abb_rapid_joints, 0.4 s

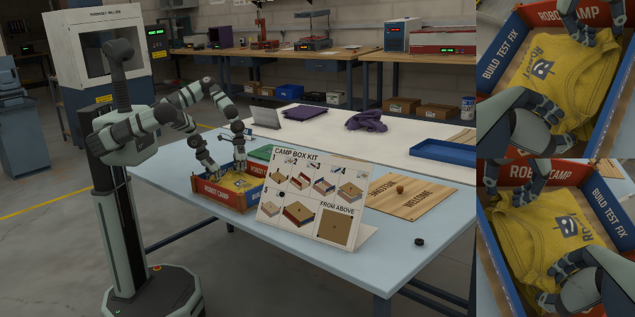R joints 112 -10 66 103 62 6 32, 389 99 865, -28 17 -95, 95 -9 -30, 24, tips 13 21 104, 18 58 105, 4 57 105, -11 58 102. L joints 122 44 36 104 34 -19 -77, 458 230 862, -30 14 -94, -60 74 30, 24, tips 13 -21 105, 18 -57 105, 3 -58 106, -11 -58 102. Torso joints 706. Base. Camera 1219 -1536 1613, -37 87 -34, 93 35 -10
T_ROB_R: MoveAbsJ [112.0,-9.9,65.9,103.0,61.6,5.9,31.7], vmax, fine, tool0;
T_ROB_R: g_MoveTo 24.4;
T_ROB_R: Set_thumb [12.7,20.6,104.4];
T_ROB_R: Set_index [17.7,57.9,105.0];
T_ROB_R: Set_middle [3.7,57.5,104.9];
T_ROB_R: Set_ring [-10.8,58.2,102.0];
T_ROB_L: MoveAbsJ [121.8,44.4,36.3,103.9,34.3,-19.4,-77.4], vmax, fine, tool0;
T_ROB_L: g_MoveTo 23.8;
T_ROB_L: Set_thumb [12.6,-21.1,104.6];
T_ROB_L: Set_index [17.6,-57.2,105.3];
T_ROB_L: Set_middle [3.1,-57.7,105.6];
T_ROB_L: Set_ring [-10.6,-57.9,102.3];
Set_torso [705.8];
Set_base [0.0,0.0,0.0];

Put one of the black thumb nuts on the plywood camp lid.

T_ROB_R: MoveAbsJ [115.8,-9.0,68.9,104.9,63.7,3.5,33.0], vmax, fine, tool0;
T_ROB_R: g_MoveTo 24.7;
T_ROB_R: Set_thumb [12.7,20.8,104.4];
T_ROB_R: Set_index [17.5,58.3,105.1];
T_ROB_R: Set_middle [3.8,58.1,105.1];
T_ROB_R: Set_ring [-10.5,57.8,101.8];
T_ROB_L: MoveAbsJ [125.8,46.4,37.9,105.5,37.6,-21.4,-77.2], vmax, fine, tool0;
T_ROB_L: g_MoveTo 24.3;
T_ROB_L: Set_thumb [12.6,-21.0,104.7];
T_ROB_L: Set_index [17.6,-57.0,105.3];
T_ROB_L: Set_middle [3.2,-57.6,105.6];
T_ROB_L: Set_ring [-10.5,-58.2,102.3];
